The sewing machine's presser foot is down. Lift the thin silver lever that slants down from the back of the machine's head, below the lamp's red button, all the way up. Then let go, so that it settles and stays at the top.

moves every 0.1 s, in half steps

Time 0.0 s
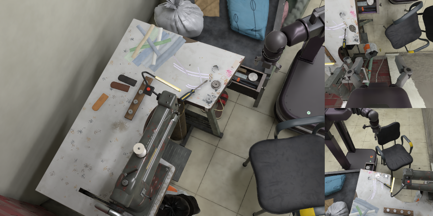C569 R571832418500600500590500457070e594783429

R500500500500500500468
R486500500493506504500
R467498501485514513500
R442496503480520516500
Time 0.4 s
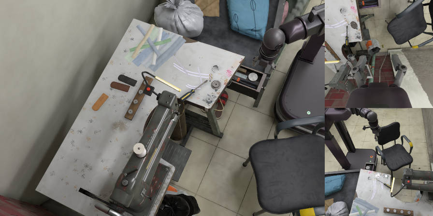C569 R566832419494599492587502451051e593783431

R420494504475522517500
R407490505474522515500
R405488506473520514500
R404484505472520512500
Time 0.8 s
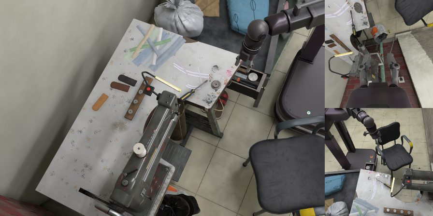C569 R546830420480595474578499437038e581783439

R404482505471520510500
R405486506476524504500
R406494508484528494500
R407498505487530487500
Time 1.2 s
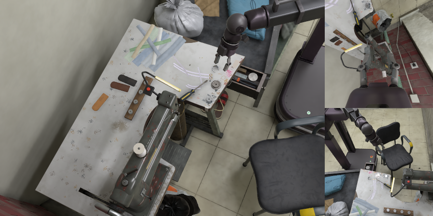C569 R527827421475590465566489426038e564783444

R407500505490530485500
R408500507490530485500
R406500508490530485500
R406500508490530485500
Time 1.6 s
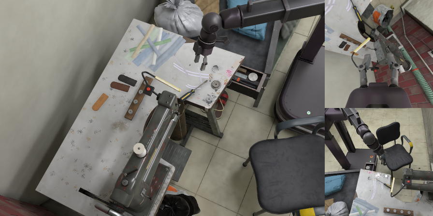C569 R506827423477590463545476414038e542783446

R407500505490530485500
R408500507492530484500
R406500508492530484500
R412500506492530484500
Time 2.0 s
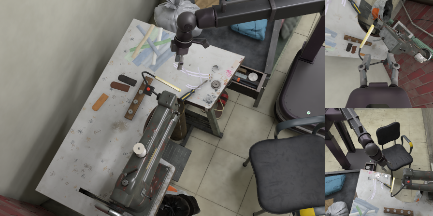C569 R483827424480590461518464408038e520783448

R424500506493530486500
R443500505494526487500
R463500503493522490500
R481500501496514493500
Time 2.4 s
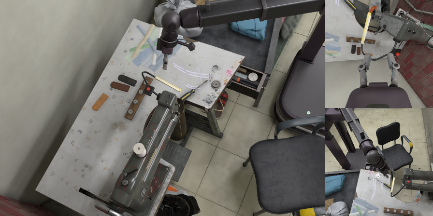C569 R472827425481590460497459409038e506783449

hold
R500498500
hold
hold
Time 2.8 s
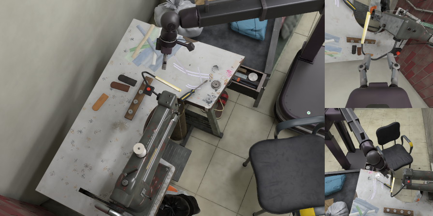C569 R471827425481590460496459409038e505783449

R500504500
R500514500e500516500
R500530500e500530500
R500544500e499540498
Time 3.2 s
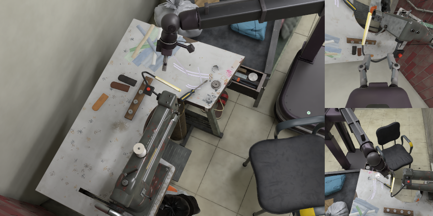C569 R471832425481590460496459409038e505787449

R500554500e499544496
R499558498e498544494
R499556498e498544497
R500552500e500542500
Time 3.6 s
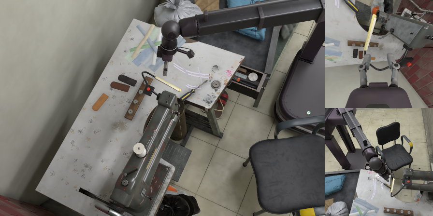C569 R471842425482591462496460408038e505797448

R501552502e503544501
R500552500e502542499
R500552500e501542497
R500552500e502542499
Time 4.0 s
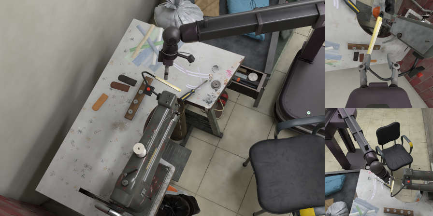C569 R471852425482590462496460408038e505807448

R500546500e501544502
R500534500e502536503
hold
hold
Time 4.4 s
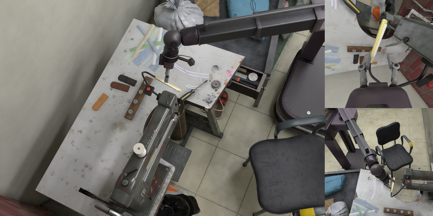C569 R471858425481590460496459409038e505814449

hold
hold
hold
R488500479497514495500
R474500458493526490500
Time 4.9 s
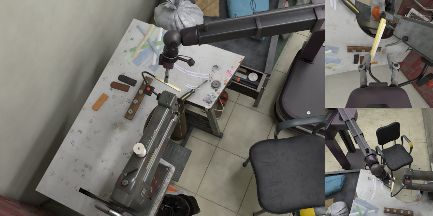C569 R471858424481590460492458410038e505814448

R462500441492528488500
R459498436494528487500
R468498449494530487500
R479498466492526488500
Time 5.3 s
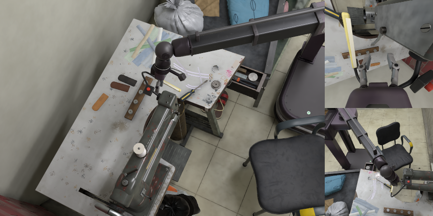C569 R463858412481590460471456415038e497814437

R492498484496516493500
hold
hold
R500500500
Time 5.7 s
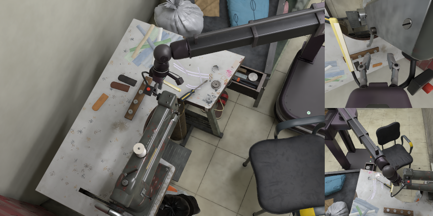C569 R461857409480589460461455420038e495814435

R500502500
R500510500e501512502
R500524500e501526502
R500540500e500536500
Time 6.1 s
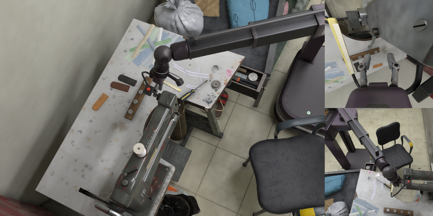C569 R461860409480589460461455420038e495816435

R500552500e498544497
R500556500e498544497
R500554500e499542498
R500550500e500544500
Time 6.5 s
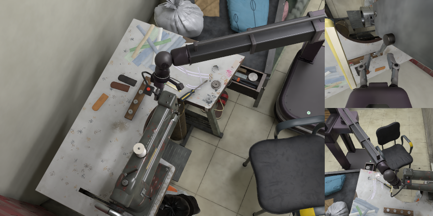C569 R461870409481590461461456419038e495826434

R500538500e503542505
R500520500e503524505
hold
hold
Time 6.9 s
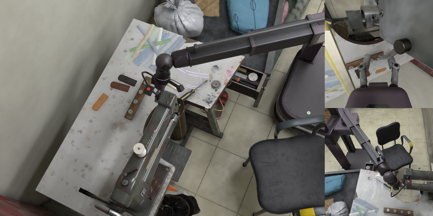C569 R461875409480589460461455420038e495832435

R499500498
R498502494502500499462
hold
hold
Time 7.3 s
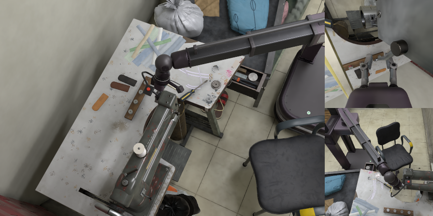C569 R461876408481590460461456419030e495832434

hold
hold
hold
R498498497
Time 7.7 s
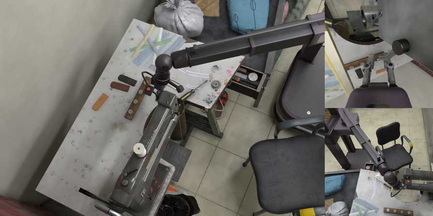C569 R461876409481590461460456419019e495832434

R494494499492500506500
R489486502485498510500
R485478503480498516500
R483472504476498519500
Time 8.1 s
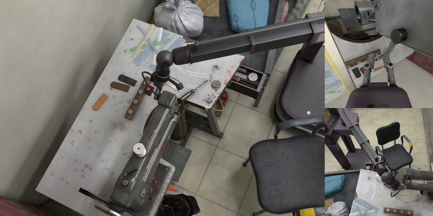C569 R460873410475585454462448424019e496832438

R485468503473498521500
R487464502474500522500
R490462500475500524500
R493462497477500523500
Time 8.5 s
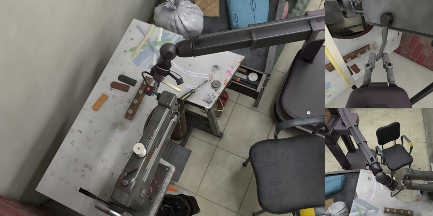C569 R457865412461569439472428437015e500832445

R497464495479500522500
R500466493482500520500
R503472493487500516500
R503476493489500512500
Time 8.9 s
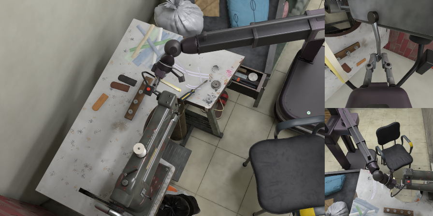C569 R457859412451555432483418446012e505832449

R503480493491502508500
R501488494493502504500
R501494494
hold
hold
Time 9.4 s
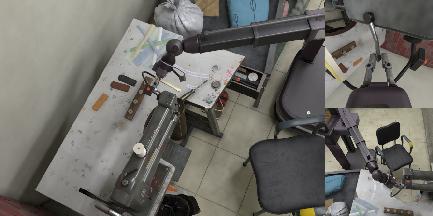C569 R457857411450551430486415448012e507832450

R501494494497502499526
hold
R501498497499502498500
hold
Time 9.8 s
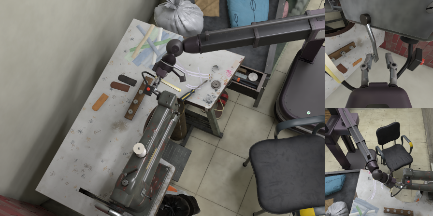C569 R457856411449550430485415450036e507832449

hold
hold
R506496505498500501500
R514488517493500504500
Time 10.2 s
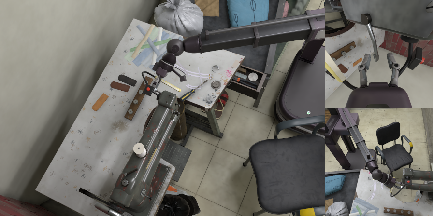C569 R458856412449549429486414451038e507832450

R526478535488500508500
R538472552485500510500
R542472558487500509500
R541476557488500508500
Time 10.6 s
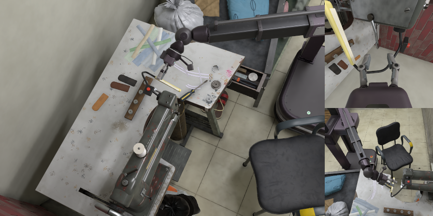C569 R466850423446538425492409459038e516832461

R533482545491500508500
R523490530495500506500
R513494515
hold
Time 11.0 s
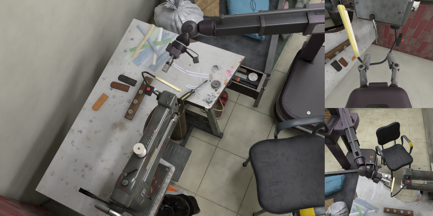C569 R471848429445534424495407463038e523832468

R499500503
hold
R500500500
hold
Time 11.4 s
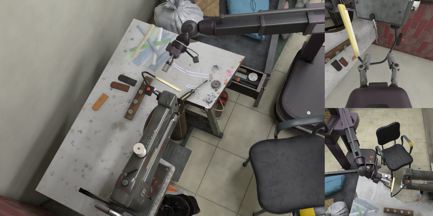C569 R471848429445534424495407463038e523832468

hold
hold
hold
hold
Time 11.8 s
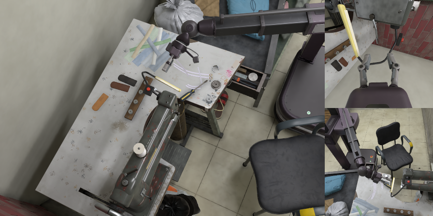C569 R471848429445534424495407463038e523832468

hold
hold
hold
hold
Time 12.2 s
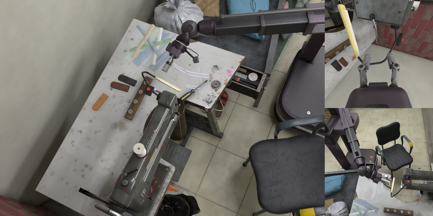C569 R471848429445534424495407463038e523832468

done
